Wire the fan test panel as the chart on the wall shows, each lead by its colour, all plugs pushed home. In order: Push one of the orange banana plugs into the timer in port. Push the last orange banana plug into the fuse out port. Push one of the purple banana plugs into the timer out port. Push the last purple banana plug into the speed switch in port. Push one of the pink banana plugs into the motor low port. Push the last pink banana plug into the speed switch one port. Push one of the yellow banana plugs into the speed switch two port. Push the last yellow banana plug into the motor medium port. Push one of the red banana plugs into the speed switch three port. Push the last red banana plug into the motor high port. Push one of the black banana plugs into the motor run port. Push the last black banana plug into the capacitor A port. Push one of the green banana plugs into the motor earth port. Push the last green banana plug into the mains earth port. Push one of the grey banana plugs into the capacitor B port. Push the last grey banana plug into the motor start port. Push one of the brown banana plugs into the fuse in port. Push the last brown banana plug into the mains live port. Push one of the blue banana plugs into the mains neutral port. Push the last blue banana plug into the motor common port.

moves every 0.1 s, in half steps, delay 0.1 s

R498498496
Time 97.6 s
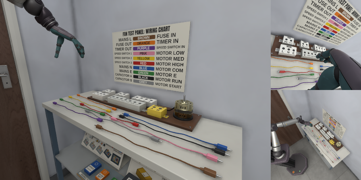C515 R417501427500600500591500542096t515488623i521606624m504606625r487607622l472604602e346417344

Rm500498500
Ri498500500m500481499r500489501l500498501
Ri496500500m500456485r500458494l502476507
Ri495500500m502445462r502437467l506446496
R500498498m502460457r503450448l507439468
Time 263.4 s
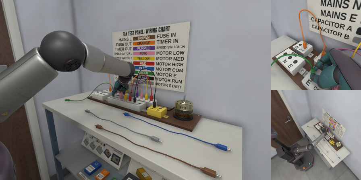C515 R467558452443580517529500596000t515538624i516559625m507545563r490543556l478541551e456499337

R496510498
R496516496
R496520496
R497522494
R496524496
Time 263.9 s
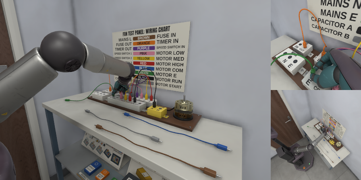C515 R467558452443580518529500596000t516538624i516559625m507545563r490543556l478542551e456499337

R496526496
R496526496
hold
hold
R496508498t502526488i505474488m500499500r500500501
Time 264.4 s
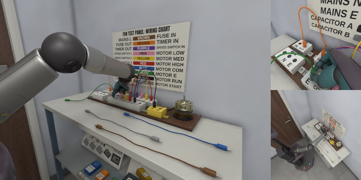C515 R467560452443580518529499596000t516538624i516559625m507545563r490543556l478542550e457500337

R498498498t500512495i502486495m500500502r500499504l500499502
R498494498t499496499i500501499m500499506r500498509l500498505
R500490498t499490500i499507500m500499507r500499506l500498506
R505476492t499490500i499508500l500499506
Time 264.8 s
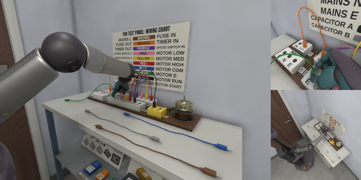C515 R467559452443580517529500596002t515535624i516560625m507544567r490541562l478540553e456499337

R511458487r500500502l500499504
R514436477t500498501i500502501m500500502l500500504
R507426464i500499500l500500504
R464444447500498502500m499500502r500499501l501500502
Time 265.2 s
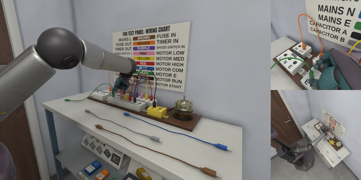C515 R469552450443580517529500596014t515527624i515567626m507544571r490541565l478539559e455497336

R413474436501496506500i500499500m499500502r500499501
R367502455501494506500m500500502l500500499e467454437
R345518487501494508500m500500502l500500499
R335522524501494506500
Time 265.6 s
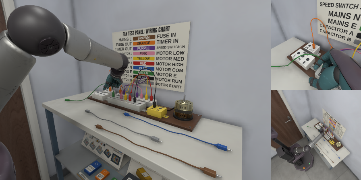C515 R455547441441579517528500596013t515528625i515566626m506543573r490540566l479539560e450489326

R335522548501496508500
R336518560503496506500
R336516564503496506500
R338516567503496506500
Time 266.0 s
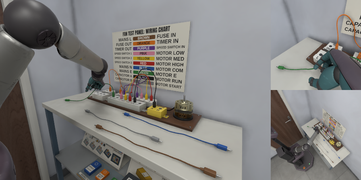C515 R430551448437576516525501597012t515528625i515566626m506543574r490540566l479539560e446485329

R338518567501496506500
R342526565501496506500
R352538560501496506500
R390556543
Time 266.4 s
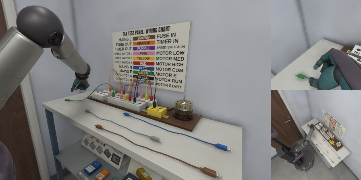C515 R403554459434574515523501597012t515528625i515566626m506543574r490540566l479539560e441484343

R434570525
R471568508502500502500
R490556501
R498542498
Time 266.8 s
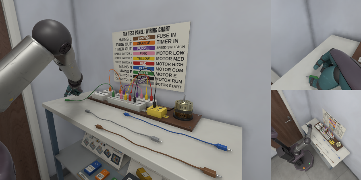C515 R388565465432572514521501598012t515528625i515566626m506543574r490540566l479539560e440489355

R498530498
R500518496
hold
hold
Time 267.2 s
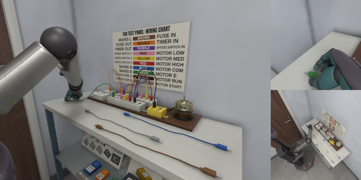C515 R387571465432572514521500598012t515528625i515566626m506543574r490540566l479539560e443493357

R500498498
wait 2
R500504500500498500500t500506500i500494500
R500510500
R500510500t500506500i501494500
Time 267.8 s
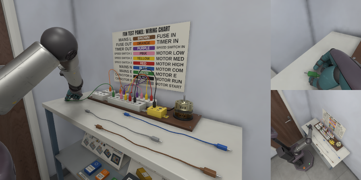C515 R388571465432572514521500598008t515530625i515563626m506543574r490540566l479539560e444493357

R500506498500498500500t500506500i501494500
Rt500506500i501494500
R500500498t500502499i500497499
Rt500506497i501493497m500500499r500500499l500500499
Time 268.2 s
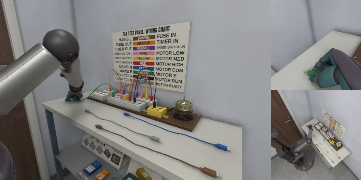C515 R388573465432572513520500598002t516535626i516559627m506544574r490540566l479539560e444494358

R500498498t500511496i501489496m500500497r500500497l500500497
R502488498t500510497i501491497l501500497
R506474497t500506498i501495498m500500497r500500497
R508460495m500500497r500500497l501501498
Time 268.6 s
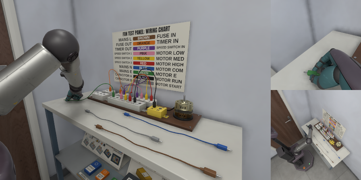C515 R388572465432572513520500598001t515535624i516558626m506544572r490540563l479539557e444494358

R510452495m500500497l500500498
R508462497m500500497r500501498l500500498
hold
hold
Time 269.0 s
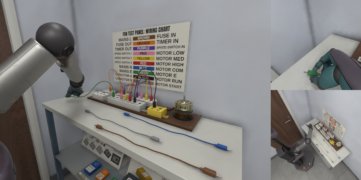C515 R389565465432572513520500598002t515535624i516558625m506544568r490540560l479540555e442491355

hold
hold
R517490493495504486500t501510497i501491497m500500498r500501499l500501499
R533480491489508469500t501511497i501490497m500500497r500501498l500501498
R549468486480512452500r500501498
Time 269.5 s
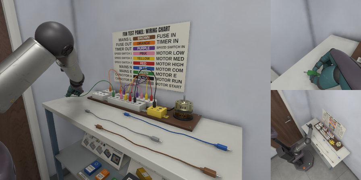C515 R390565465433573513520501598001t515535624i516558625m506544567r490541560l479540554e441489354

R561462485477514442500t501512496i502489496m500501497r499501498l500501498
R569456486473516438500t501514496i502486495r499501498
R573452486473518434500t502516495i503484494l500501499
R573452486473520434500t502518493i503482493r500501499
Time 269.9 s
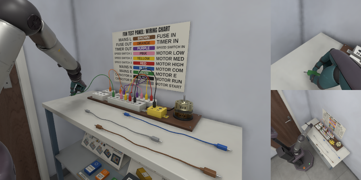C515 R400561463459591507528506596001t515536624i516558625m506545564r490542557l478541552e417473353

R574454484474520432500t502520492i504480492
R574458484472518431500t502522491i504478490
R573462486472518431500e447504528
R575464488472518431500
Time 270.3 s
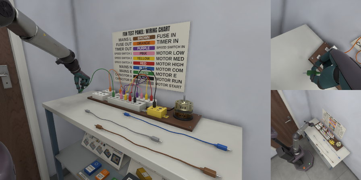C515 R414554460496600494540507591000t514537624i521558626m506545563r490543556l478542551e399468354

R577464492472518431500
R582464507472518431500
R586466523472518431500
R593478544473518434500
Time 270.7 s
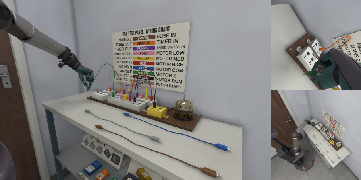C515 R428548459532592477552503585000t512537624i519557625m506545563r490543556l478542551e393471361

R592494556475516440500
R568522546482512456500
R540544527488506473500
R517550509
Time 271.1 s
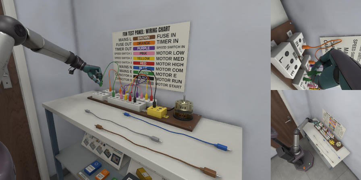C515 R443545465555574463559496580000t512537624i519557625m506545563r490543556l478542551e390482378

R508544501t505518493i501481492m500500499r500500499
R502528498t504511497i499488496l500500499
Rt504509498i498490497
Ri498489496
